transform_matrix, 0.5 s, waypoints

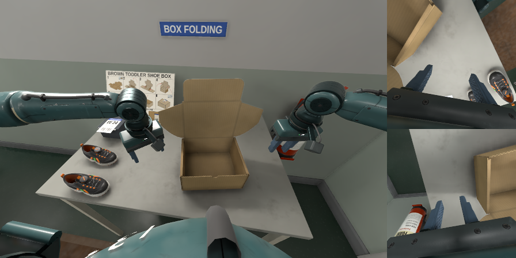R 458 -232 175, 14 4 -99, -17 98 1, 36. L 384 209 158, 10 7 -99, -65 76 -1, 80. Base. Head 9 41. Camera 112 12 530, 74 11 -66, 15 -99 0
right matrix: -0.975 -0.173 0.138 0.458 -0.169 0.985 0.036 -0.232 -0.142 0.012 -0.990 0.175; gripper: 0.036
left matrix: -0.749 -0.655 0.104 0.384 -0.651 0.756 0.072 0.209 -0.126 -0.013 -0.992 0.158; gripper: 0.080
base: 0.000 0.000 0.000
head: 0.151 0.720

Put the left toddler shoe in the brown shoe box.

right matrix: -0.976 -0.173 0.136 0.458 -0.170 0.985 0.031 -0.231 -0.139 0.008 -0.990 0.174
left matrix: -0.227 -0.973 0.035 0.320 -0.964 0.230 0.134 0.387 -0.138 -0.003 -0.990 0.135
